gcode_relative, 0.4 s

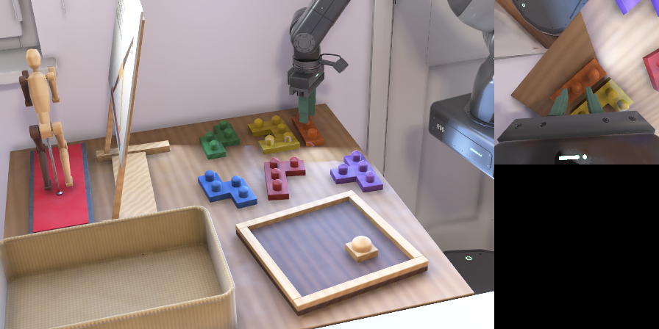R 408 -283 53, 0 0 -100, 76 65 0, 34. Camera 1135 1130 863, -32 -80 -51, -92 39 -5

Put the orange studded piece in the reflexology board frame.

G91 G1 X0.3 Y0.4 Z-22.5
